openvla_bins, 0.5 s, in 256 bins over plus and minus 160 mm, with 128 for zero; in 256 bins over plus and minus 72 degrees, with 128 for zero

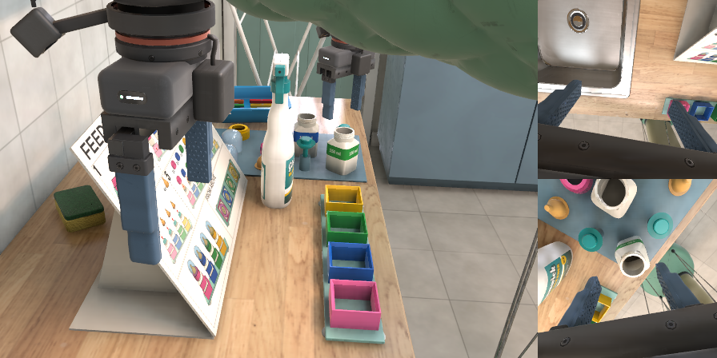R 142 -138 1061, -3 88 47, 75 -29 59, 70. L -73 18 430, -2 88 48, 20 -46 86, 110. Base. Camera 1430, 2 -88 -48

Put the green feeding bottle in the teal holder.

134 162 148 128 120 123 162 128 128 128 128 128 128 255 128 128 128
